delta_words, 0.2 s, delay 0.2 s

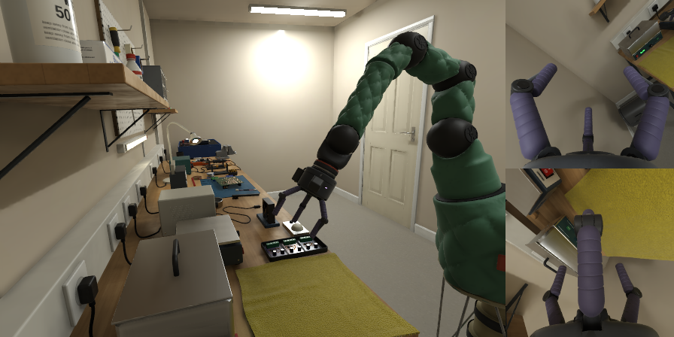R 87 274 596, -54 82 -17, 80 57 20, 102. L 522 -39 282, -99 7 -12, -10 29 95, 102. Camera 428, -1 21 98, 100 4 0

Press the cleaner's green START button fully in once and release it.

R right 13 up 8 away 4 tipaway 0 open 1 L left 1
